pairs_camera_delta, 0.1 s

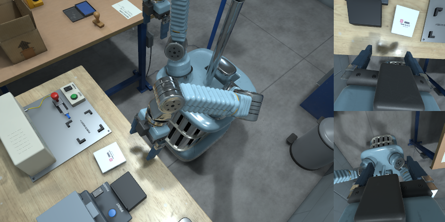R -45 -323 893, -9 52 85, -64 -68 35, 94. L -77 101 736, -37 63 68, -55 -74 39, 94. Camera 775, 9 -52 -85

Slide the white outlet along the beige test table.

R: position x=+0 y=+0 z=+0 | L: position x=-55 y=+12 z=+3 rotation rx=-1.9 ry=-2.2 rz=+2.3
